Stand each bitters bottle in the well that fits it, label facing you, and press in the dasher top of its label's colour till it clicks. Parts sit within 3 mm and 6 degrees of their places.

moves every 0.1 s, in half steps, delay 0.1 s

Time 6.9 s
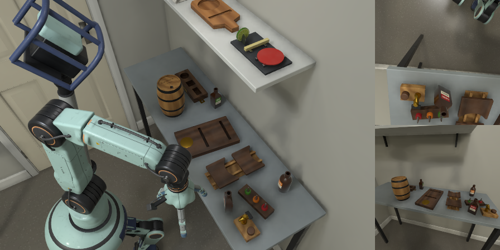C549 R475719357499600499498501600142t500418647i571541647m429541647e395648392

hold
B501502501
B505506505
B510512510
B514518515
B518524519
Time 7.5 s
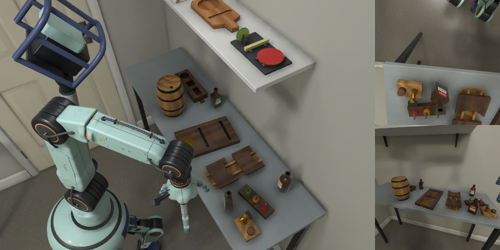C549 R479719364500600500495500600142t500418647i571541647m429541647e399648396

B522529523
B525532526
B526534527
B526535528
B527536528
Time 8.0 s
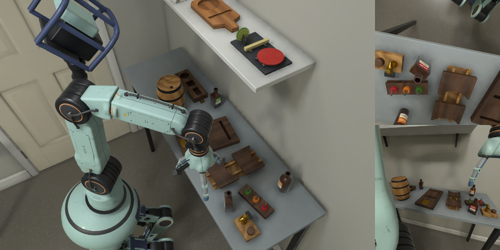C549 R494719391499600499485501599142t500418647i571541647m429541647e410648415

B526535528
B524532526
B522529523
B519525520
B515519516
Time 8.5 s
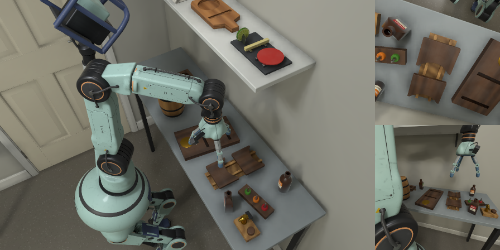C549 R505719418500600499476501597142t500418647i571541647m429541647e420648434

B511514512
B506508506
hold
hold
hold
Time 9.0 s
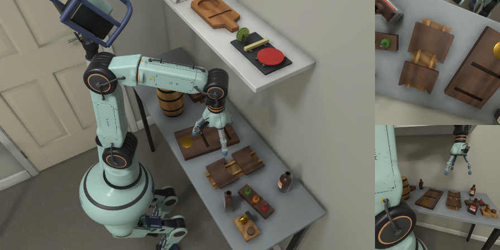C549 R507719425500600499474501597142t500418647i571541647m429541647e422648439

hold
hold
hold
hold
R509512489500498500500t500509500i492495500m508495500
R514526476500496500500t500512500i490494500m510494500
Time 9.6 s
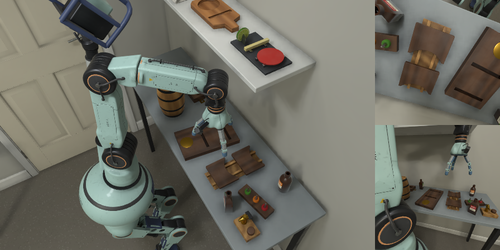C549 R508720424500600499474501596142t500419647i570541647m430541647e423648439

R499538460500494500500t500511500i491495500m509495500
R481546450500492500500t500508499i491495499m509495499
R492546450499492499500t500506500i491495500m509495500
R520546457499494499500t500505500i491495500m509495500
R558546463500492500500t500506500i490494500m510494500
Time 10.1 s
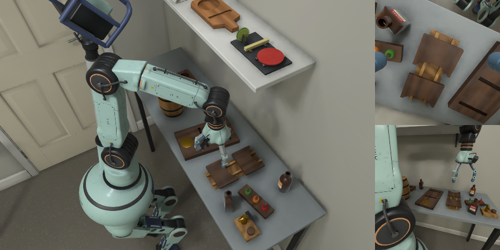C549 R507731413500600500467500595111t500435647i554531647m446531647e428649438

R589544469500492500500t500507500i490494500m510494500
R604542477499492499500t500508500i490494500m510494500
R610538483499494499500t500508500i490494500m510494500
R612534486499494499500t500508500i490494500m510494500
R617534487500494497500t500508500i489494500m511494500
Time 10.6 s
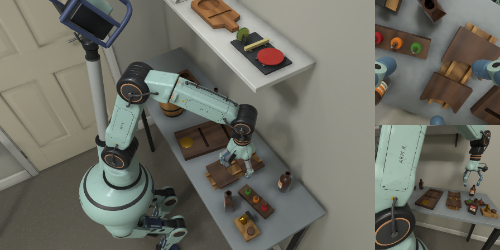C549 R533742406499600500461500592081t500446647i540523647m460523647e456658430

R618532489500494497500t500508500i491495500m509495500
R615530489500494497500t500511500i495497500m505497500
R609530491500494497500t500512500i497498500m503498500
R601526494500496497500
R578520496500496497500t500507498i488493496m512493496
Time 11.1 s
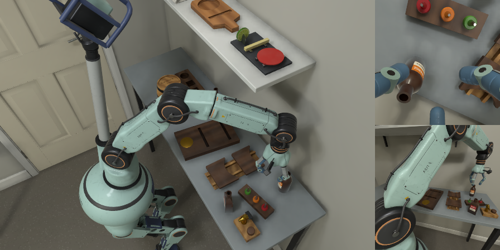C549 R563751402499600500456500590055t500462647i530517647m470517647e482679423

R552514498t500504500i499500500m501500500
R527504500t500509498i490495497m510495497
Rt500501501i505503502m495503502
R501500501m495503501
R500500500500500500500
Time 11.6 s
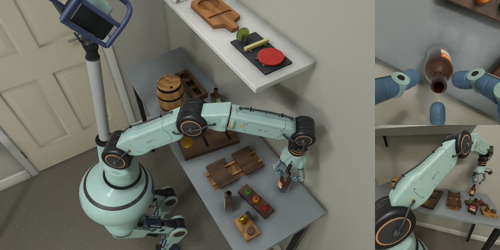C549 R573753401500600500455500589041t500469646i524514646m476514646e488687421

hold
R500500500i501501500
Rt500505500i495497500m504497500
R503508506
R504518510t500505500i495497500m504497500
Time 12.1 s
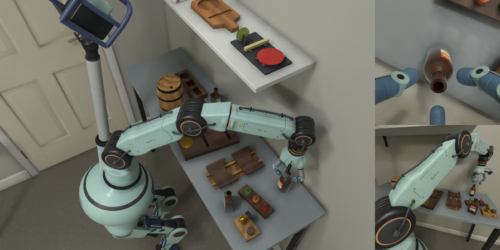C549 R573754402500600500455500589042t500471647i525515647m474515647e488688422

R504528510t500505500i495497500m504498500
R504532507t500505500i495497500m504498500
R501528504t500505500i495497500m504498500
R500518503t500505500i495497499m504498500
R501508501t500505500i495497499m504498500
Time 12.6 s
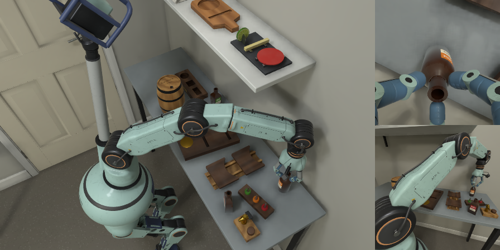C549 R574761403500600500455500589028t500478647i518510647m479512647e489689422

R500504500t500505500i495497500m504498500
Rt500505500i496497500m504498500
R500500500t500505500i496497500m504497500
Rt500505500i500500499m502499500
Rt500506497i492495495m508496496
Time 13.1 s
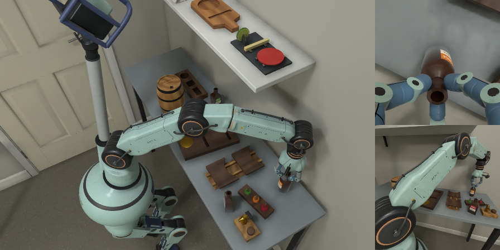C549 R574761403500600500455500589018t500485647i514508647m484510647e489689422

Rt500511493i483491490m515491491
Rt500513492i481489489m517489489
Rm516490490
Ri484491491m517491491
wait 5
R500496500
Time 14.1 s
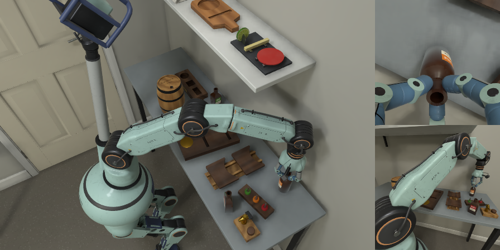C549 R574762403500600500455500589015t500486646i512507646m484509646e489689422

hold
hold
hold
R496482501
R490464507
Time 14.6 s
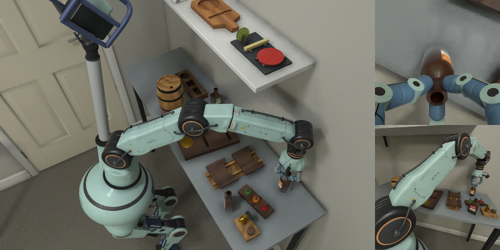C549 R574760404500600500454500589015t500486646i512507646m484509646e489688422

R471456527500498500500
R449458550500496500500t500513493i483490489m519491489
R431464570500494500500t500515492i481488487m521490487
R422472581500494500500t500517491i479487486m523488486
R417478587500494500500i478487485m524488485
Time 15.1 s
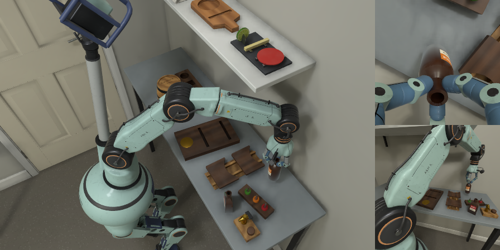C549 R559750419501600500451500587015t500486646i512507646m484509646e474671431

R419482589501492501500
R420486590500492503500
R423490593500494503500
R424492598501494501500
R427492598501494501500
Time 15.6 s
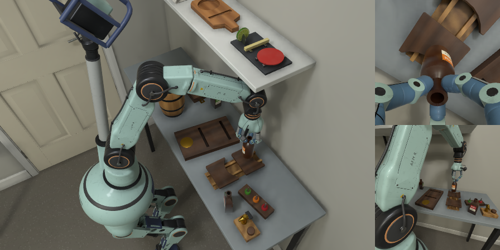C549 R536747447501600499445501583014t500486646i512506646m484509646e454658439

R428492599501494501500
R432494601501494501500
R434496602501492501500
R437496605501492501500
R438494607501494501500i477489486
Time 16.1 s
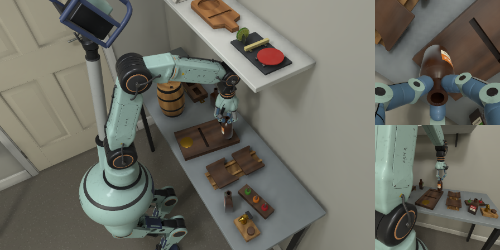C549 R519746472501600499440501580014t500486646i512506646m484509646e442653443

R439494608503494503500
R443496610503492503500
R446496610501492501500
R449496613501494501500
R450496611501494501500
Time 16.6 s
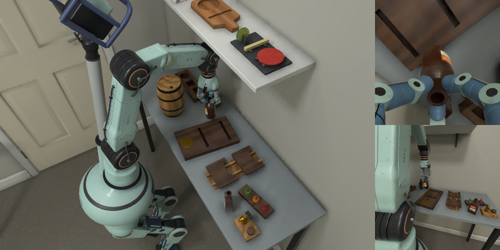C549 R503745502501600499435501576014t500486646i512507646m484509646e441654449

R453496611501494501500
R453498617501494501500
R456500614501494501500
R457500616501492501500
R459500617503492500500
